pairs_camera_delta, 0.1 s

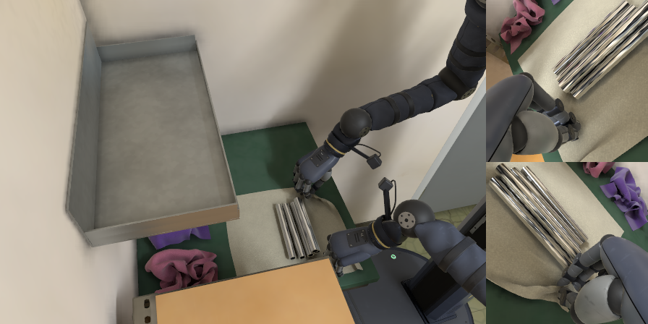R 183 81 981, 0 65 76, -89 35 -30, 0, tips 14 46 121, 19 57 125, 4 55 123, -12 55 121, -28 56 109. L 222 224 857, 1 64 77, 100 -2 1, 0, tips 15 -44 125, 22 -50 126, 6 -50 126, -12 -49 122, -28 -51 109. Camera 818, -1 -64 -76

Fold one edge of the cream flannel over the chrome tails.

R: position x=-2 y=+1 z=+4 rotation rx=+0.3 ry=+0.2 rz=+0.1 thumb thumb_x=+5 thumb_y=+23 thumb_z=-12 index index_x=+0 index_y=-16 index_z=-7 middle middle_x=+0 middle_y=-5 middle_z=-2 ring ring_x=+0 ring_y=+0 ring_z=+0 little little_x=+1 little_y=-1 little_z=+0 | L: position x=+0 y=-6 z=-5 rotation rx=+0.0 ry=+0.0 rz=+0.0 grip=+5 thumb thumb_x=+1 thumb_y=+8 thumb_z=-1 index index_x=+0 index_y=-7 index_z=-1 middle middle_x=-1 middle_y=-7 middle_z=-1 ring ring_x=+0 ring_y=-9 ring_z=+0 little little_x=+1 little_y=-7 little_z=+0
